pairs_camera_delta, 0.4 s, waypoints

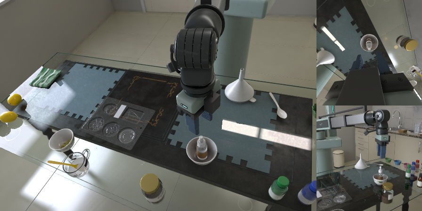R 107 42 538, 18 65 74, -69 62 -37, 44. Camera 628, -18 -65 -74

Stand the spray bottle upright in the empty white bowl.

done
